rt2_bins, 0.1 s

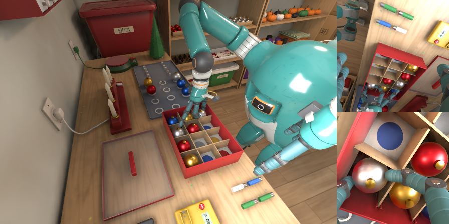R 409 -60 51, 6 10 -99, 82 56 11, 101, tips 0 -66 145, 12 -2 136, -12 107 124. L 370 252 221, 9 -24 -97, 95 33 1, 126, tips 0 75 145, 12 -74 147, -12 -74 147. Base. Camera 655 364 534, -20 -70 -69, -95 30 -4

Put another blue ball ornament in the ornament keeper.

0 128 128 128 128 128 128 49 128 128 128 128 128 128 128 128 128 128 128 128 128 128 128 0 128 128 128 128 128 128 128 128 128 128 128 128
